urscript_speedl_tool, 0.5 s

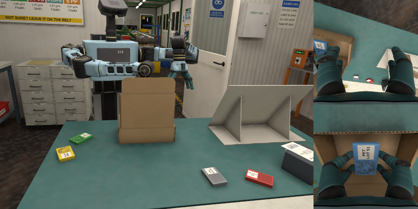R -40 397 947, -1 100 1, 99 1 15, 50, tips 19 -32 131, 19 33 131, -19 33 131, -19 -33 131. L 125 289 1077, 5 99 -13, 92 0 40, 112, tips 19 66 131, 19 -66 131, -19 -66 131, -19 66 131. Base. Camera 1347, 1 34 94, 100 -4 0

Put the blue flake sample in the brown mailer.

speedl(in_tool([-0.009, 0.001, 0.101, 0.00, 0.00, 0.00]), a=5) # right
rq_move(175) # right
set_thumb([0.000, -0.012, 0.001]) # right
set_index([0.000, 0.017, 0.003]) # right
set_middle([0.000, 0.016, 0.004]) # right
set_ring([0.000, -0.019, 0.005]) # right
speedl(in_tool([0.000, 0.000, 0.000, 0.00, 0.00, 0.00]), a=5) # left
rq_move(0) # left
set_thumb([0.000, 0.000, 0.000]) # left
set_index([0.000, 0.000, 0.000]) # left
set_middle([0.000, 0.000, 0.000]) # left
set_ring([0.000, 0.000, 0.000]) # left
set_base([0.000, 0.000, 0.000])
